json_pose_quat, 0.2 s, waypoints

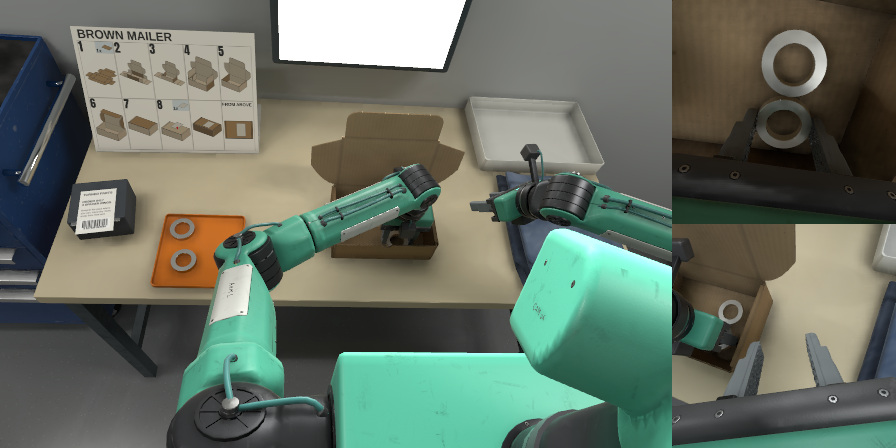R 591 -202 979, 54 28 -80, 46 -89 0, 45. L 587 -41 821, 1 0 -100, -2 -100 0, 53. Base. Camera 36 192 1733, 54 -8 -84, -2 -100 8
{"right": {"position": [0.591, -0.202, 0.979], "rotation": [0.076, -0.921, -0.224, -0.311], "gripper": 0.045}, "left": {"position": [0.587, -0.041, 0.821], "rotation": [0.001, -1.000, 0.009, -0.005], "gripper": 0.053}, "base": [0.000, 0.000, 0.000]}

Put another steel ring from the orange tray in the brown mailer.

{"right": {"position": [0.591, -0.201, 0.979], "rotation": [0.075, -0.921, -0.225, -0.311]}, "left": {"position": [0.588, -0.039, 0.821], "rotation": [0.000, -1.000, 0.010, -0.005], "gripper": 0.043}}
